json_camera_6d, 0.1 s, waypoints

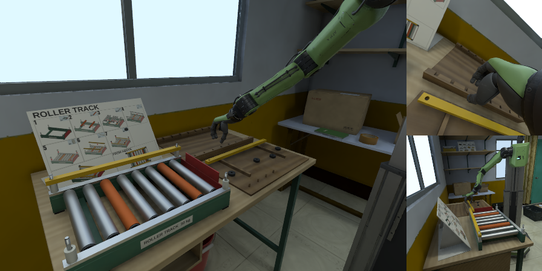R 69 13 971, -14 89 43, -60 -42 68, 31, tips 15 24 124, 23 70 126, 6 70 125, -10 40 66. Base. Camera 445, 4 -94 -34
{"arm": {"position": [0.069, 0.013, 0.971], "rotation": [-0.790, 0.166, -0.590, -0.598, -0.420, 0.683], "gripper": 0.031, "thumb": [0.015, 0.024, 0.124], "index": [0.023, 0.070, 0.126], "middle": [0.006, 0.070, 0.125], "ring": [-0.010, 0.040, 0.066]}, "base": [0.000, 0.000, 0.000]}

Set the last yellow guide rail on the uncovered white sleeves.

{"arm": {"position": [0.141, 0.030, 1.016], "rotation": [-0.759, 0.185, -0.625, -0.646, -0.340, 0.684], "gripper": 0.031, "thumb": [0.015, 0.024, 0.124], "index": [0.023, 0.069, 0.126], "middle": [0.006, 0.070, 0.125], "ring": [-0.010, 0.040, 0.064]}, "base": [0.000, 0.000, 0.000]}
